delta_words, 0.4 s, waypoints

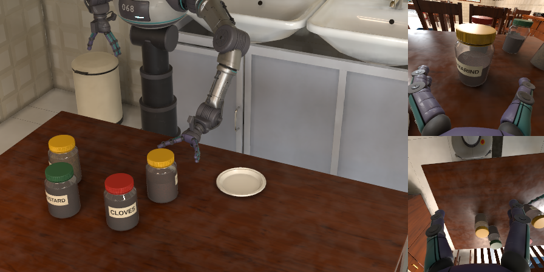R -309 789 1851, 0 100 0, 90 0 -44, 83, tips 0 -50 96, 8 49 97, -8 49 97. L -92 997 1603, -53 26 -81, -84 0 55, 83, tips 0 63 88, 8 -62 88, -8 -62 88. Camera 1088, -1 51 86, 100 2 0

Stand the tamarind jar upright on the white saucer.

R right 0 L left 28 down 16 near 48t500494505i500505504m500505504
